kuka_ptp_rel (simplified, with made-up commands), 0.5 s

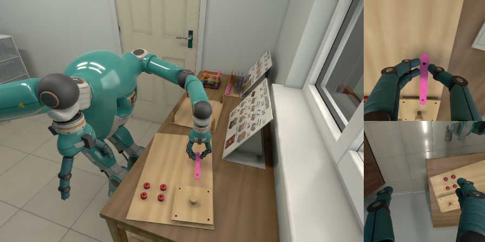R joints 116 122 -68 111 113 -104 -70, 365 -471 251, 0 0 -100, 0 100 0, 126, tips 0 -75 146, 12 74 147, -12 74 147. L joints 116 15 -70 54 -97 91 79, 568 -103 52, 1 0 -100, 96 28 0, 13, tips 0 15 145, 12 -15 147, -12 -15 147. Torso joints 348. Base. Camera 720 -710 666, -29 77 -57, 93 38 3

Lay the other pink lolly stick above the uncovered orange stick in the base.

R: PTP_REL {A1 -0.02, A2 0.02, A3 -0.04, A4 -0.05, A5 -0.01, A6 0.04, A7 -0.09}
L: PTP_REL {A1 1.83, A2 13.84, A3 4.05, A4 17.42, A5 4.96, A6 7.38, A7 3.44}
L: GRIP(0.0)
